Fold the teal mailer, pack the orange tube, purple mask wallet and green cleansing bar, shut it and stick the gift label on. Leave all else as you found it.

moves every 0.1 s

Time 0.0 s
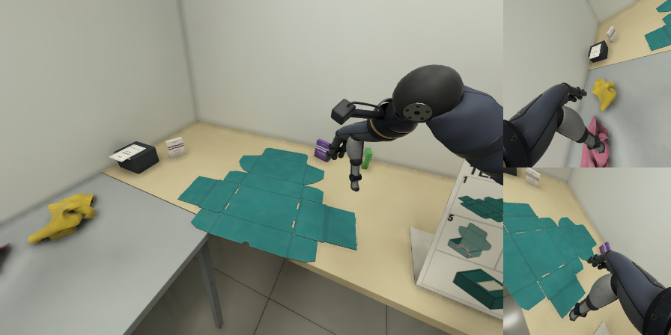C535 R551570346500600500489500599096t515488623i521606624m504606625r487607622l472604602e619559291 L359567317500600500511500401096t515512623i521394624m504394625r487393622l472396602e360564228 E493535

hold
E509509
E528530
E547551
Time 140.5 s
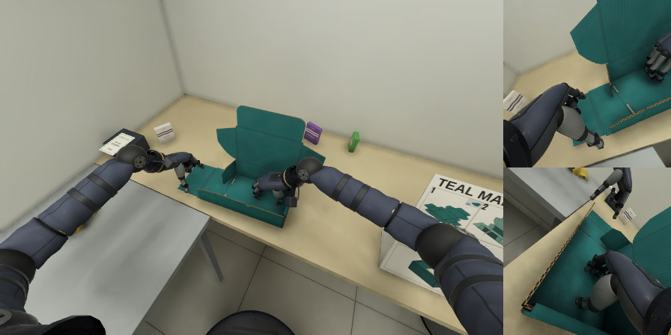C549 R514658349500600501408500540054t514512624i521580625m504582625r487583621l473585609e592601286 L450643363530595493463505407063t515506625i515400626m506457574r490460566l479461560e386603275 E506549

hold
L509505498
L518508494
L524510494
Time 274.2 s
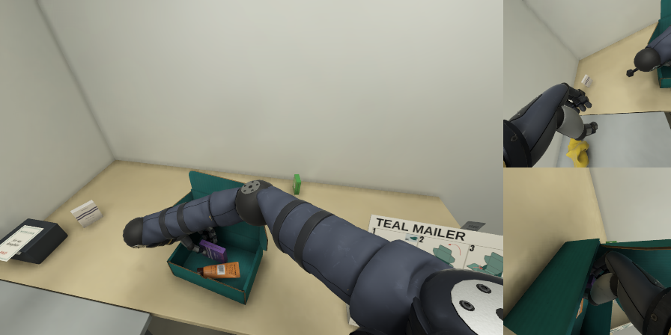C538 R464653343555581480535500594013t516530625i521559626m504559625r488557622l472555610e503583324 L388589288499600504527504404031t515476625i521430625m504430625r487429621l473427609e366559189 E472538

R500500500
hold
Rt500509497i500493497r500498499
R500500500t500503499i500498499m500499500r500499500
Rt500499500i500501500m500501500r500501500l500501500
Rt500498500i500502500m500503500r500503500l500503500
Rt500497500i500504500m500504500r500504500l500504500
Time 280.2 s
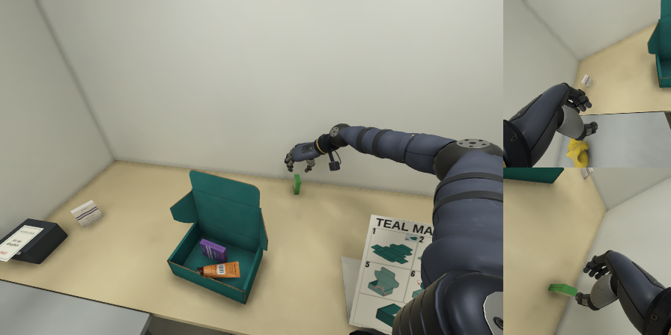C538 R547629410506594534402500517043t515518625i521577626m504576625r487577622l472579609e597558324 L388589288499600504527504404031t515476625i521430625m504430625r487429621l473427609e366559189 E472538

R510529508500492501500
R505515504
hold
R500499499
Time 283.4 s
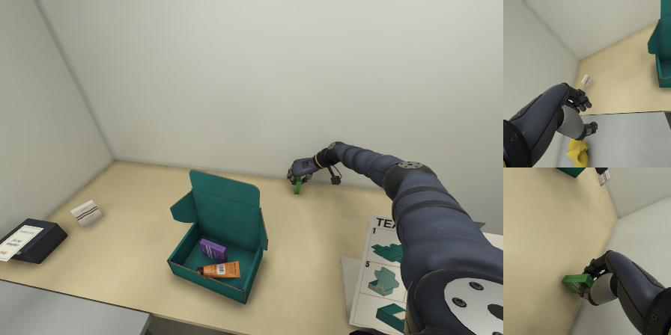C538 R550650416500594534400500501016t515530624i521562625m504561626r487560621l472557609e583576331 L388588288499600504527504404031t515476625i521430625m504430625r487429621l473427609e366559189 E472538

Rt501512497
Ri499492497
Rr500498499
hold
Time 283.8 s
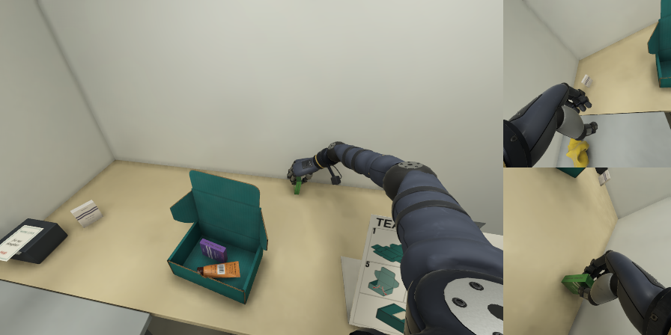C538 R550650416500594534400500501015t515530624i521561625m504561625r487559621l472557609e583576331 L388588288499600504527504404031t515476625i521430625m504430625r487429621l473427609e366559189 E472538

R500495500
R500486500
R500474501
R500462500
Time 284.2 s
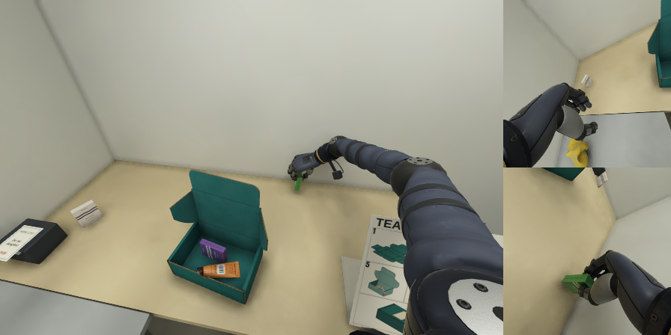C538 R550643416500594534400500501015t515530625i521561625m504560625r487559621l472557609e585573330 L388588288499600504527504404031t515476625i521430625m504430625r487429621l473427609e366559189 E472538

R496453501500502500500
R488448503499506501500e510473498
R477448506497512503500
R467451507496518504500
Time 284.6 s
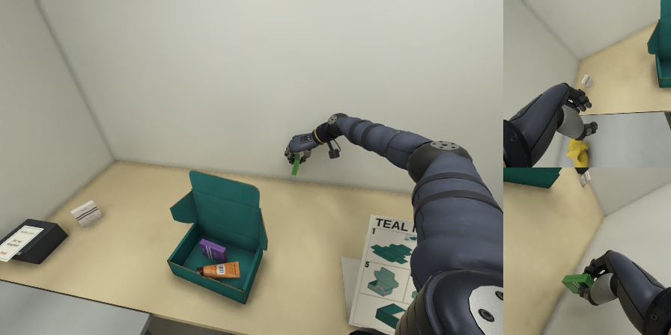C538 R543621418502595531401498514015t515530625i521561625m504560625r487559621l472557609e589563329 L388589289499600504527504404031t515476625i521430625m504430625r487429621l473427609e366559189 E472538

R461453504495522504500
R458452500495523504500
R459452494495523504500e493469503
R459454488495523503500e491466502
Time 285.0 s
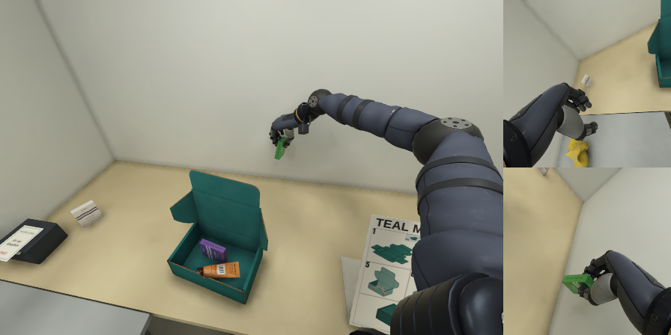C538 R525601417506597523411495546015t515530625i521561625m504560625r487559621l472557609e587551330 L388589288499600504527504404031t515476625i521430625m504430625r487429621l473427609e366559189 E472538

R460455481494523502500
R461457476494523501500t500512497r501500500
R462460472495522500500
R464462467495521500500e483468499
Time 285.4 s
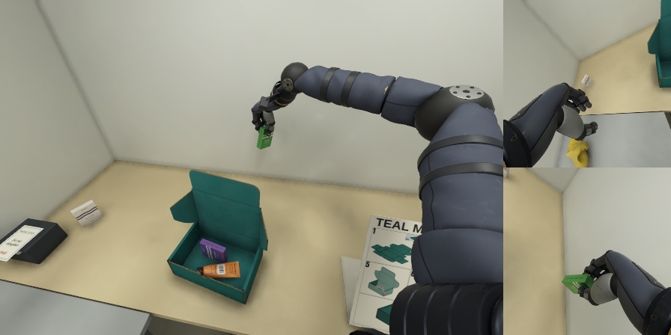C538 R509583406511599513431499572015t515530625i521561625m504560625r488560621l472557609e582538331 L388588288499600504527504404031t515476625i521430625m504430625r487429621l473427609e366559189 E472538

R466465462495521500500e481467498
R467467458495521499500
R468471455496520498500
R470474453496519498500
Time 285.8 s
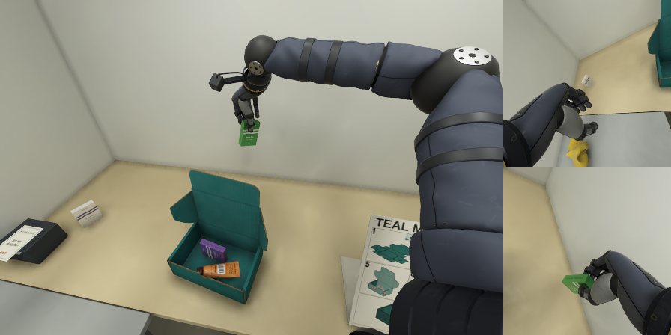C538 R495570387516599503455504589015t515530625i521561625m504560625r488560621l472557609e573524330 L388588289499600504527504404031t515476625i521430625m504430625r487429621l473427609e366559189 E472538

R472478450497518498500e473470493
R474481447497517497500e471470491
R476485445497517497500e469473491
R477489444498517497500e468475490
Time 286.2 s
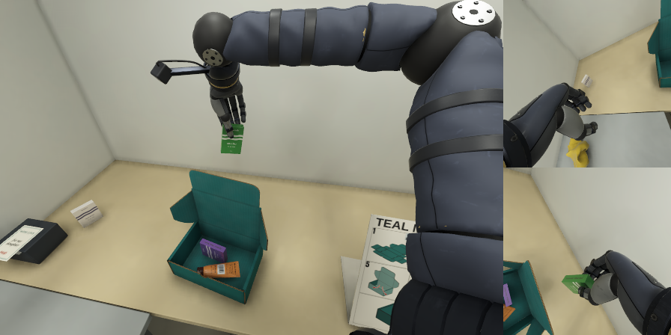C538 R484562364519598496480508598015t515530625i521561625m504560625r488560621l472557609e561512326 L388588289499600504527504404031t515476625i521430625m504430625r487429621l473427609e366559190 E472538

R479495442499517496500e466477489
R481501441500517496500e464480488
R484509441501516496500e463482487
R488518442501516495500e461486487
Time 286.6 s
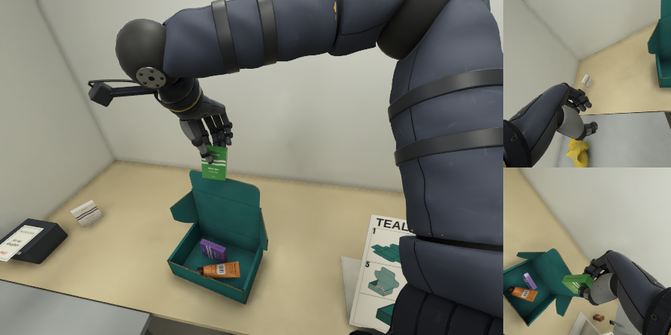C538 R477564339524597492505507600015t515530625i521561625m504560625r488560621l472557609e547503321 L388589289499600504527504404031t515476625i521430625m504430625r487429621l473427609e366559189 E472538

R492529447503515495500e459492489
R497540455504514495500e458499492
R502550467505513495500e458506496
R507557481507511495500e460514500
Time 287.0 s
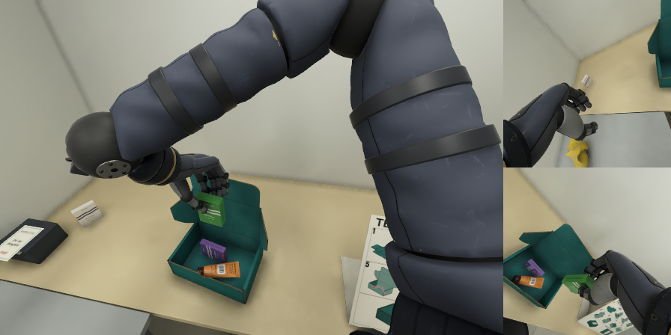C538 R477583322530595495525497597015t515530625i521561625m504560625r488560621l472557609e529502317 L388589289499600504527504404031t515476625i521430625m504430625r487429621l473427609e366559190 E472538

R510560494507508495500e464521505
R513559505507506496500e469528510
R514557513507505496500e478539520
R514555518506503496500e487548525
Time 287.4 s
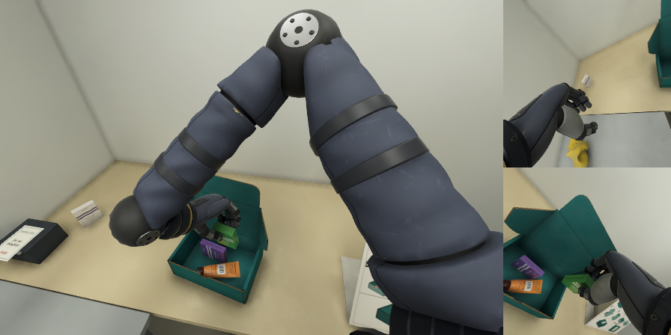C538 R482608325536593502533485593015t515530625i521561625m504560625r488560621l472557609e515514322 L388589289499600504527504404031t515476625i521430625m504430625r487429621l473427609e366559190 E472538

R513547519505502497500e494546523
R510535515504502498500
R506520509503501499500
R502507503
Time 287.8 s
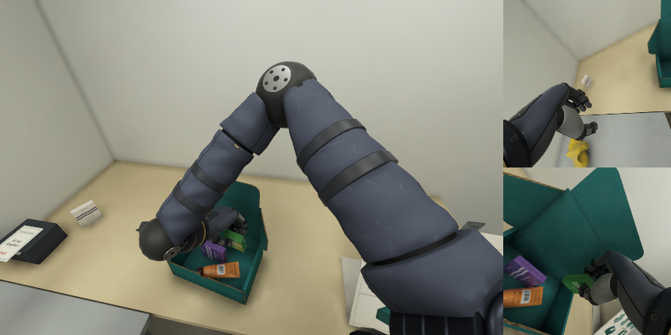C538 R486621330539592506534479592015t515530625i521561625m504560625r488560621l472557609e513528328 L388589288499600504527504404031t515476625i521430625m504430625r487429621l473427609e366559189 E472538

R501500500
hold
hold
hold
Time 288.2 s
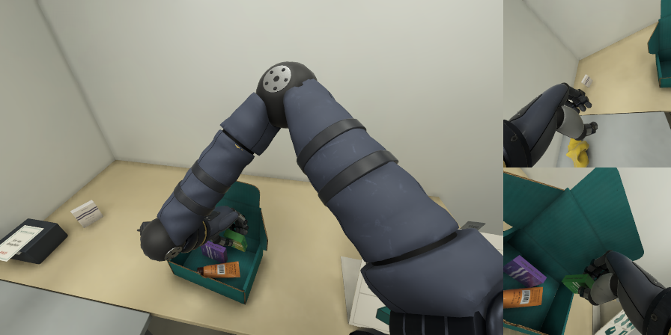C538 R486621331539592506534479592015t515530625i521561625m504560625r488560621l472557609e513529328 L388589288499600504527504404031t515476625i521430625m504430625r487429621l473427609e366559189 E472538

R501510503e502513506
R502521506e504526511
R504532509e504534512
R504537511e505541512
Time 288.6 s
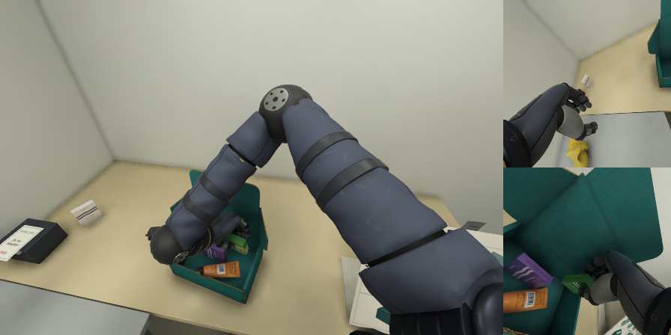C538 R487631334539592506534479592015t515530625i521561625m504560625r488560621l472557609e514537332 L388588288499600504527504404031t515476625i521430625m504430625r487429621l473427609e366559189 E472538

R503538509e508545512
R502535505e506539508
R502529503e502529503
R501522502e501522501 Le500499499
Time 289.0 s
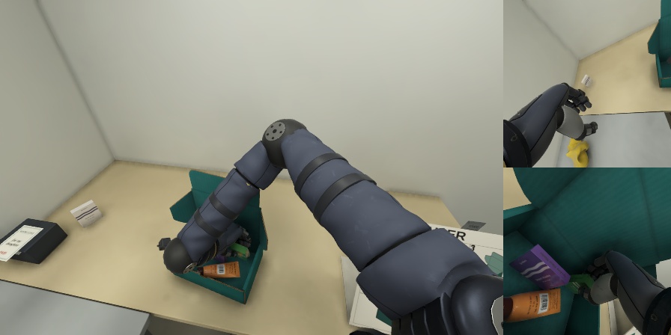C538 R488645336539592506534479592015t515530625i521561625m504560625r488560621l472557609e516553336 L388588288499600504527504404031t515476625i521430625m504430625r487429621l473427609e366559189 E472538

R500516500e502518501
R500511500e503514501
R501507500e503509501
Re501504500
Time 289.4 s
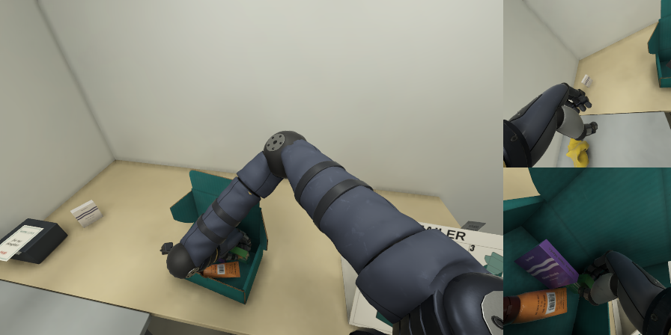C538 R488650336539592506534479592015t515530625i521561625m504560625r488560621l472557609e517560336 L388588288499600504527504404031t515476625i521430625m504430625r487429621l473427609e366559189 E472538

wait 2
Rt500509498i500494499m501498500r499500500
Rt500503500i500498500m500499500r499500500
Rt500499500i500501500m500501500r500501500l500501500
Rt500498500i500502500m500502500r501502500l500503500
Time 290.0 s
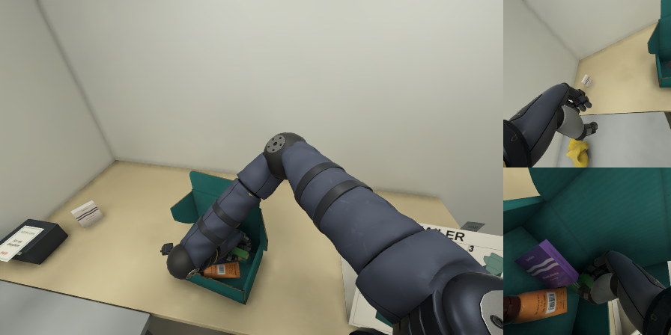C538 R488650336539592506534479592017t515529625i521562626m504561626r487560621l472557609e517561336 L388589288499600504527504404031t515476625i521430625m504430625r487429621l473427609e366559189 E472538

Rt500497499i500503499m500504499r501504500l500504500
Rt500496500i500504500m500505500r500505500l500505500
Rt500494500i500508500m500508500r500509500l499513500
Ri500506500
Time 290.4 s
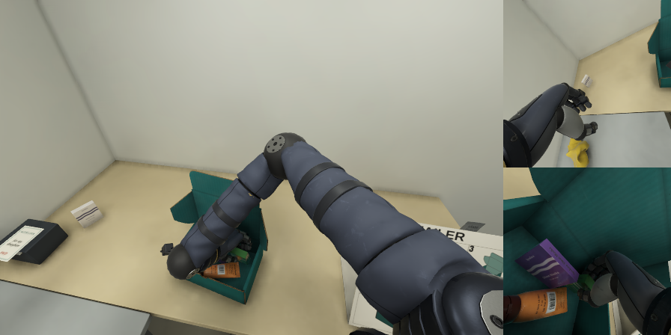C538 R488650336539592506534479592026t515525625i521567625m504566625r488566621l472564609e517561336 L388589288499600504527504404031t515476625i521430625m504430625r487429621l473427609e366559189 E472538

Ri500504500m500506500l500509500
Rt500499500m500504500
Rm500503500r499501500
hold
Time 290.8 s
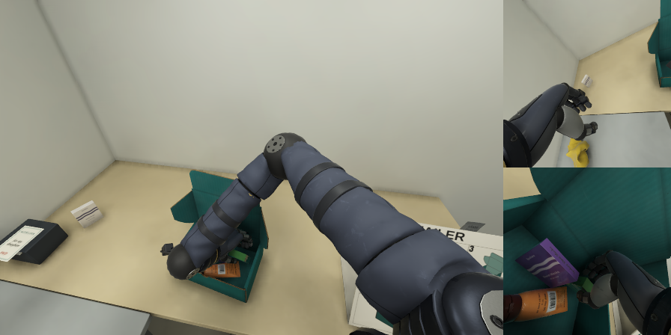C538 R488650336539592506534479592034t515522625i521571625m504572625r488571621l472573609e517561336 L388589288499600504527504404031t515476625i521430625m504430625r487429621l473427609e366559189 E472538

Rm500499500
hold
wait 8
R500499500
R500490499
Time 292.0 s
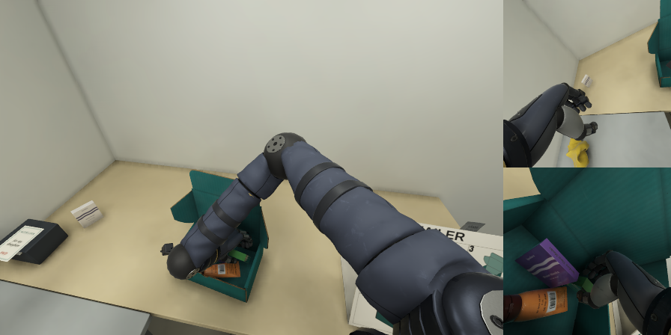C538 R488650336539592506534479592034t515522625i521571625m504571625r487571621l472573609e517561336 L388589288499600504527504404031t515476625i521430625m504430625r487429621l473427609e366559189 E472538

R500480498
R499473497
R499467496
R498458495e505471500
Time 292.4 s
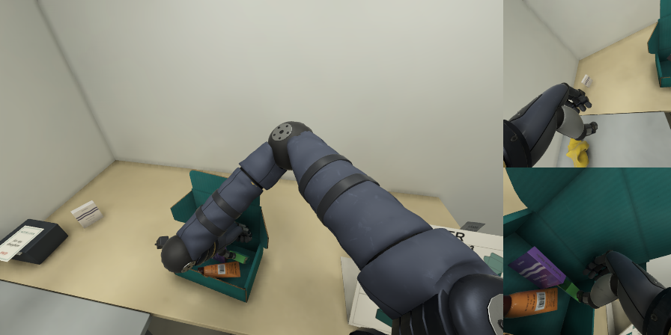C538 R488639335539592506534479592034t515522625i521571625m504571625r487571621l472573609e520555337 L388589288499600504527504404031t515476625i521430625m504430625r487429621l473427609e366559189 E472538

R497452493500499500500e505463498
R494450490498493502500e505453494
R491451487495486504500e512450493
R491453488494480506500e519446489
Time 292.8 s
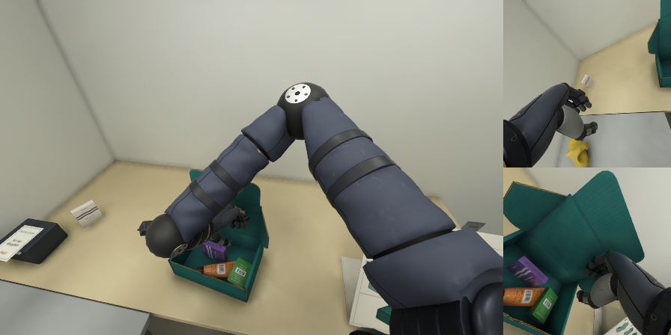C538 R485618331535593507525483596034t515522625i521571625m504571625r487571621l472573609e523535335 L388589289499600504527504404031t515476625i521430625m504430625r487429621l473427609e366559189 E472538

R494455490493477507500e531452490
R500453494493476508500e549462494
R505451499493476508500e564473496
R511448505493476508500e578486495
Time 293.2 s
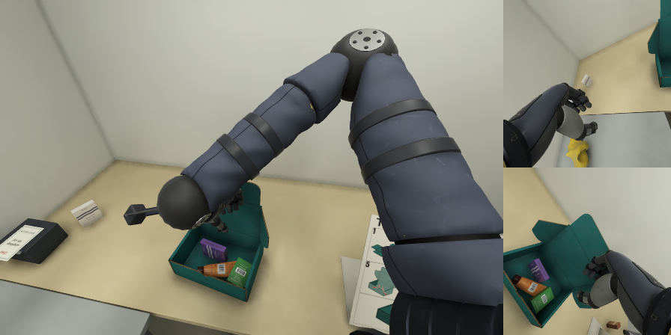C538 R484597328521597508491494599034t515522625i521571625m504571625r487571621l472573609e542518331 L388589289499600504527504404031t515476625i521430625m504430625r487429621l473427609e366559189 E472538

R517446509493477508500e586499492
R522446514494479508500
R525448517496481507500
R527450520497483506500
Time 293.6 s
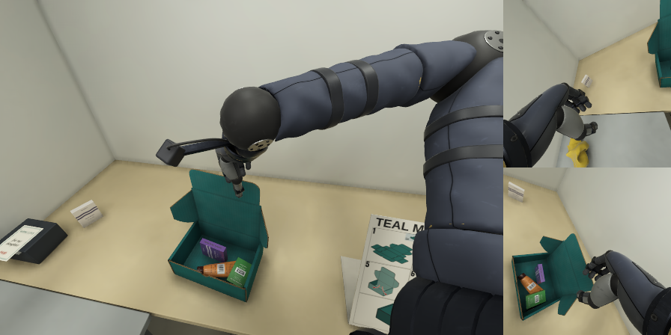C538 R492574333507600504460499592034t515522625i521571625m504571625r487571621l472573609e577520326 L388588288499600504527504404031t515476625i521430625m504430625r487429621l473427609e366559189 E472538

R527452523497485505500
R528453525498487504500
R528454526499489503500e529512485
R527456527500490503500e520506487
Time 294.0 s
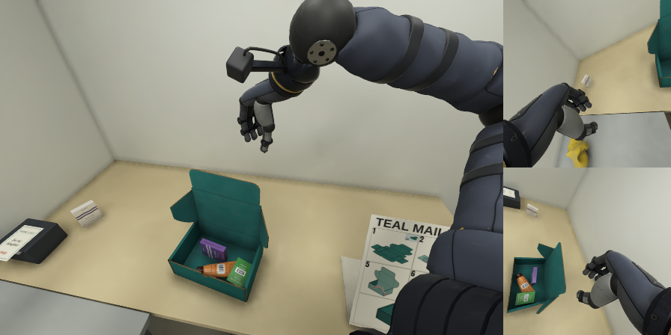C538 R502556342500600502444499583034t515522625i521571625m504571625r487571621l472573609e596528318 L388588288499600504527504404031t515476625i521430625m504430625r487429621l473427609e366559189 E472538

R524459526502492502500
R519468521502495501500
R512478515501497501500
R505488508
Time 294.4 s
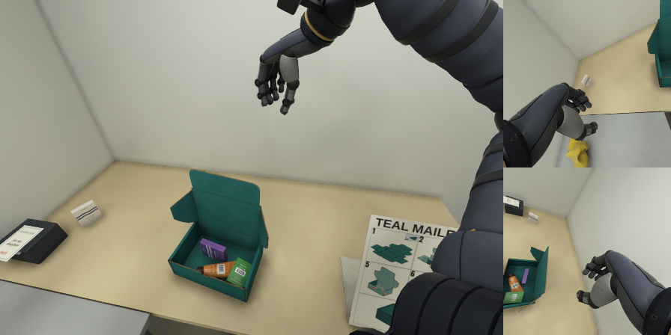C538 R512539353496600503436495577034t515522625i521571625m504571625r487571621l472573609e599529316 L388589288499600504527504404031t515476625i521430625m504430625r487429621l473427609e366559189 E472538

hold
R500500500501500499500
hold
R500500500 L500499500
